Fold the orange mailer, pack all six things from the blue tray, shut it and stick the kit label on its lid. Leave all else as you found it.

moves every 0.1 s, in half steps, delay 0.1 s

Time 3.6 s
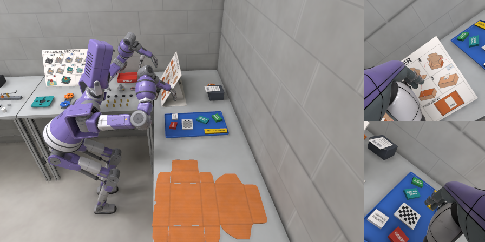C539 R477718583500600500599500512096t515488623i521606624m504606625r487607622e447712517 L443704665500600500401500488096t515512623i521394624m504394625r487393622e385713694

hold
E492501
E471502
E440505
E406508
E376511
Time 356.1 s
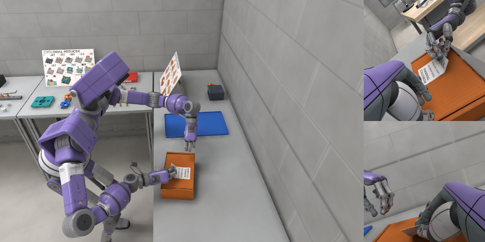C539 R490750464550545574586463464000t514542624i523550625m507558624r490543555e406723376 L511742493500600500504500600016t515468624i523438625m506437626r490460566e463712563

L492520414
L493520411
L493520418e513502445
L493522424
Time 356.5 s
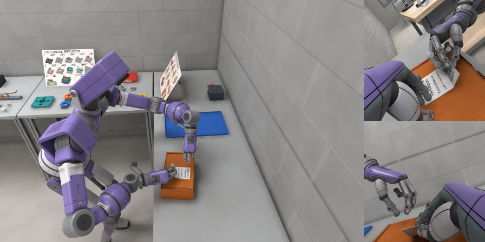C539 R490750464550545574586463464000t514542624i523550625m507558624r490543555e406723376 L510746476499600500504500600016t515468624i523438625m506437626r490460566e466713551

L495524434
L496526457
L497524480
L497522492
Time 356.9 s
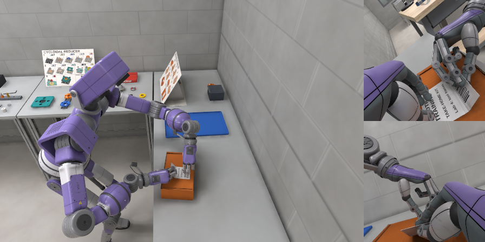C539 R490750464550545574586463464000t514542624i523550625m507558624r490543555e406723376 L509751464500600500504500600016t515468624i523438625m506437626r490460566e467715543

L497514497
L489508499
L481510500
L477510501
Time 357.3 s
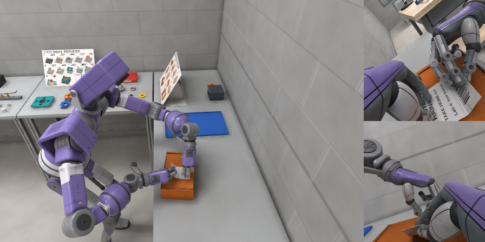C539 R490750464550545574586463464000t514542624i523550625m507558624r490543555e406723376 L508753463500600500504500600016t513469624i523438625m506438625r490460566e466716544

L478510503
L484508503
Lt503501501i501499501
L497508503
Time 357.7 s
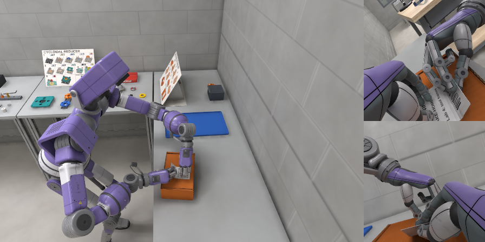C539 R490750464550545574586463464000t514542624i523550625m506558624r490543555e406723376 L505753463500600500504500600015t515468624i523439625m506438625r490460566e465717546

hold
Rt503506498i499495498m499498500 L499508503i501498501
Rt501502499i500498499m500499500
Rt500499500i500501500m500501500 Lt501501500
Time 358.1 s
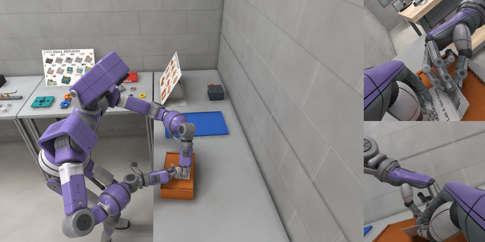C539 R490750464550545574586463464000t514541624i523550625m506557625r490543555e406723376 L505753463500600499504501600015t515468625i524439625m506438625r490460566e465717546

Rt500499500m501502500 Li500497500
Rt500498500i500502500m500503500
Rt501497500i500503500m500503500 Lt501502500
Rt501493500i500508500m500506500r500499502
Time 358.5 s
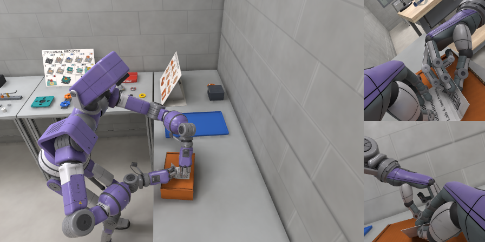C539 R490750464550545574586463464001t513540624i523551625m507560625r490543555e406723376 L505753463500600499504501600015t515468624i524438625m506438625r490460566e465717546

Rt502489500i500513500m500508500r500499505
Rt503488500m500505500r500497506
Rt504489500m500501500r500498506 Li500498501
Rt504491501r500499506 Lt500501501
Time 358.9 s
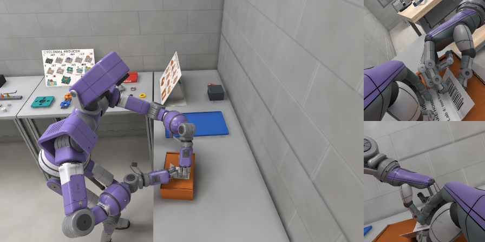C539 R490750464550545574586463464020t513530623i523564625m507567625r490540560e406723376 L504753463500600500504500600016t516469624i524437625m506438625r490460566e465717546

Rt505494501 Li500499501
Rm500499501
Rt506497501r500500501 Lt499501500
hold
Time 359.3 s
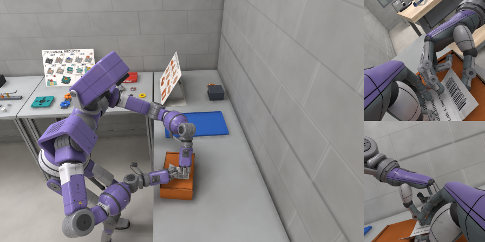C539 R490750464551545574586462464024t513526623i523565625m507565625r490540565e406723376 L504753463500600500504500600016t516469625i524438626m506438625r490460566e465717546

Rt505498502 Lt498501500
Rt505498502
Rt505499502
hold
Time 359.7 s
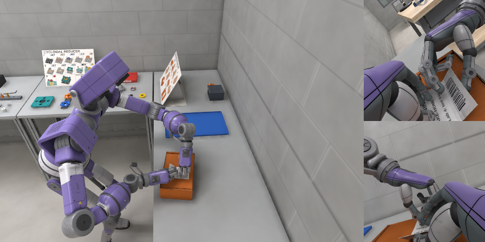C539 R490750464550545574586462464023t516527625i523565625m507565626r490540566e406723376 L504753463500600499504501600016t516469625i524438626m506438625r490460566e465717546

R497500503t503498501 Lt498500500i500499500
R492500503t499501499
R487498500t496503499
R484498501
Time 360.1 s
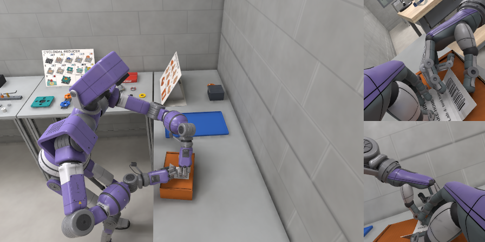C539 R488749465550545574586463464023t518527625i523565625m507565626r490540566e405723376 L504753463500600499504501600016t516469624i524437626m506438625r490460566e465717546

R484498501
R481496500 Lt497500500
R480486492
R480476484
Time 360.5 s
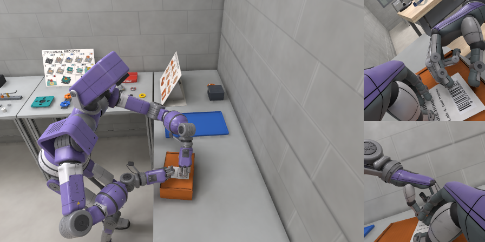C539 R485749464550545574586463464021t515529625i523565625m507565626r490540566e403722374 L504753463500600500504500600016t516469624i524437626m506438625r490460566e465717546

R480468473
R485466461
R495468434e470426462
R502474413e464412462 Lt497501500i501500500
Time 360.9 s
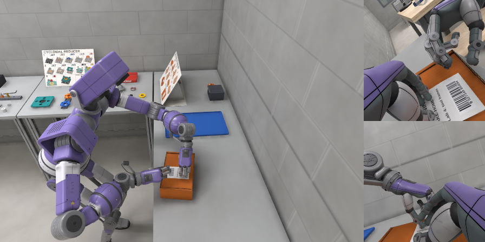C539 R481742458550545574586463464021t515529625i523565625m507565626r490540566e398711368 L504753463500600500504500600016t515468624i524437626m506438625r490460566e465717546

R504482425
R502492455
R503494472
R502492474
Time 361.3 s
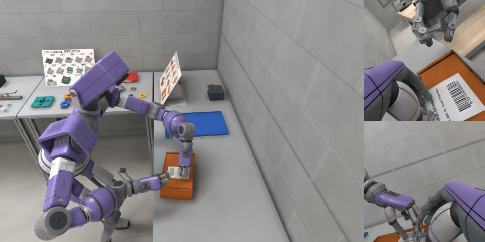C539 R481739445550545574586463465021t515529625i523565625m507565626r490540566e393700364 L504753463500600500504500600016t515469624i524437626m506438625r490460566e465717546

R502492474e475490496 Li499501500
R502492474e464504500
R499496473e459512503
R501492472e461512505
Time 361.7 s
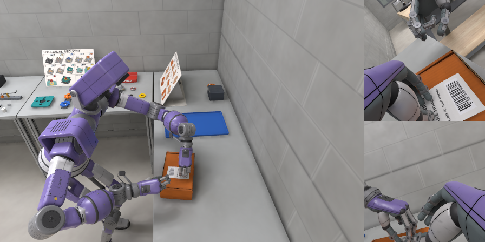C539 R481737439550545574586463465021t515529625i523565625m507565626r490540566e387699364 L504753463500600500504500600016t515469624i524438626m506438625r490460566e465717546

R502492470e460514505 Li500500499
R500488464e450518508
R497484454e439520512
R497482448e440522516 Li500499501
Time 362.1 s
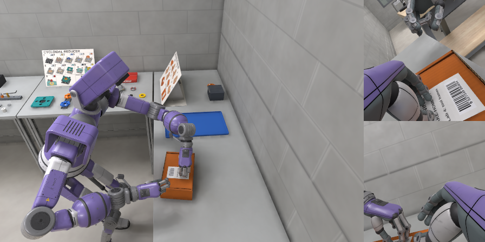C539 R481735433550545574586463465021t515529625i523565625m507565626r490540566e377703365 L504753463500600500504500600016t515469624i524438625m506438625r490460566e465717546

R497482448e445524519
R498480446e450524519
R498478437e452520521
R498480439
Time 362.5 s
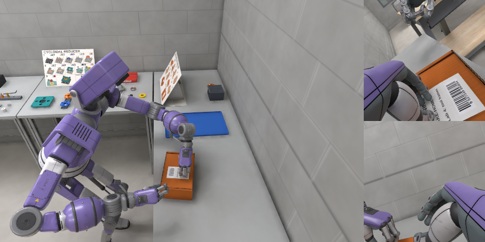C539 R480731421550545574586463465021t515529625i523565625m507565626r490540566e366707369 L504753463500600500504500600016t515469624i524438626m506438625r490460566e465717546

R498486463
hold
hold
Li500501500
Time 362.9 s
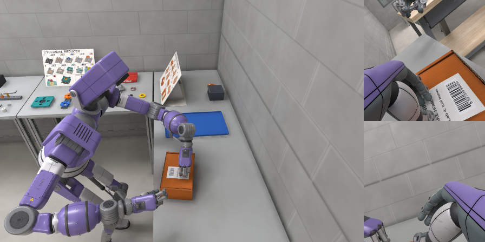C539 R480729415550545574586463464021t515529625i523565625m507565626r490540566e364708370 L504753463500600500504500600016t515469624i524438626m506438625r490460566e465717546

hold
R503502501 Lt498500500
R504502501 Li500500499
hold
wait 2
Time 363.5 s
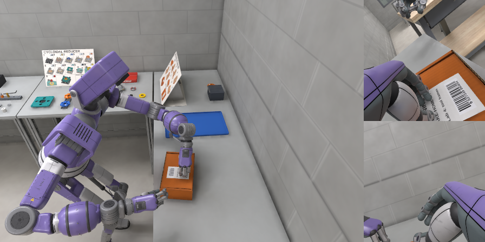C539 R480729415550545574586463464021t515529625i523565625m507565626r490540566e364708370 L504753463500600500504500600016t515468624i524438625m506438625r490460566e465717546

Lt499501500i500500501
L501508502
L499508503
L489510504
L479510505t499500500
L470510506
L466510505t502501500
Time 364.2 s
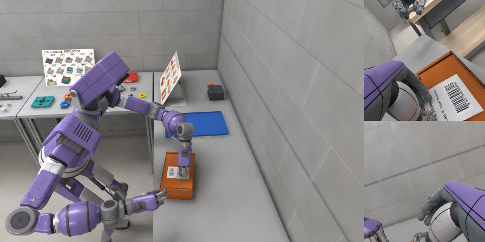C539 R480729415550545574586463464021t515529625i523565625m507565626r490540566e364708370 L502753464501600499504501600015t512468624i523439625m506438625r490460566e464718548

L465510503t504501501i501499500
L465510503
L463510504t504501501i501498500
L464510506i500499500m500499501
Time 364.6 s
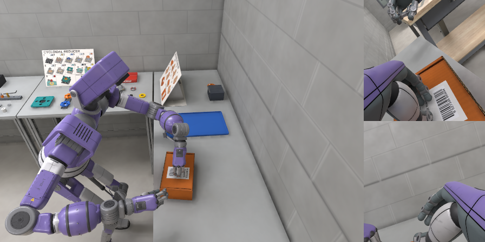C539 R480729415550545574586463464021t515529625i523565625m507565626r490540566e364708370 L495753464501600500504500600015t512468624i524438625m506438625r490460566e463720551

L468510505t505502501
L474510505
L484510503
Lt504502500
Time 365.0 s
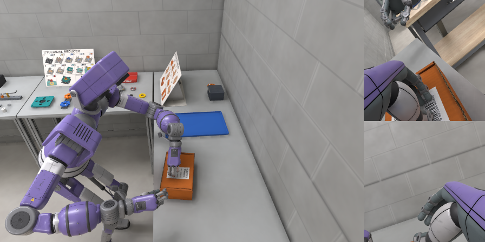C539 R480729415550545574586463464021t515529625i523565625m507565626r490540566e364708370 L490753465501600500504500600015t514468624i524437625m506438625r490460566e461721553

L507510502
L517510501m501498500
L530508500i500501500
L540508499t499502501m500497501
